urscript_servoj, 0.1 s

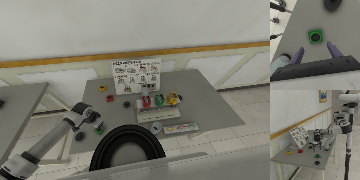R joints -110 93 109 139 103 75 10, 466 206 87, 0 -1 -100, 64 77 -1, 78. Torso joints 674. Base. Head -8 52. Camera 245 -11 708, 61 -9 -79, -15 -99 0
servoj([-1.9189, 1.6168, 1.9089, 2.4180, 1.7895, 1.3105, 0.1780])
rq_move(74)
set_torso([0.674])
set_base([0.000, 0.000, 0.0000])
set_head([-0.1473, 0.9107])

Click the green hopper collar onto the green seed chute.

servoj([-1.9357, 1.5956, 1.9839, 2.3927, 1.8635, 1.2767, 0.2239])
